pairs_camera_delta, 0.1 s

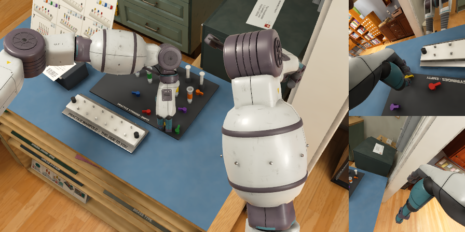R 212 -51 881, 2 57 82, 76 -54 36, 119, tips 21 -14 152, 30 130 154, 6 130 155. L -33 23 1397, 2 57 82, -4 -82 57, 6, tips 21 -45 153, 34 -69 155, 8 -72 154. Base. Camera 1189, -2 -57 -82

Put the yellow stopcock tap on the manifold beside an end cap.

R: position x=+0 y=+0 z=+0 | L: position x=+0 y=+0 z=+0 grip=-6 thumb thumb_x=+1 thumb_y=-6 thumb_z=-2 index index_x=-1 index_y=+4 index_z=-2 middle middle_x=+0 middle_y=+3 middle_z=-1 | base forward=+0 left=+0 turn_left=+0.0
